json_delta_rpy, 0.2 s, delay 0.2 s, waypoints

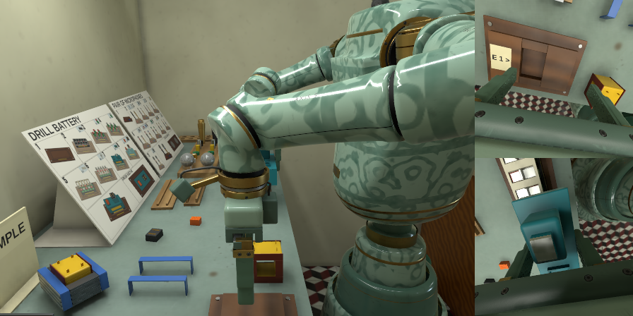R 335 -28 916, -1 0 -100, -100 1 1, 58. L 379 400 901, 0 0 -100, 0 -100 0, 110. Base. Camera 366 833 1198, 4 -96 -29, -100 -4 -3

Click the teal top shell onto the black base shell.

{"right": {"position": {"x": 9.9, "y": -22.3, "z": -9.9}, "rotation": {"roll": 0.0, "pitch": 0.0, "yaw": -0.1}, "grip": 0.44}, "left": {"position": {"x": 0.2, "y": -0.5, "z": -0.5}}, "base": {"forward": -0.1, "left": 0.5, "turn_left": 0.0}}
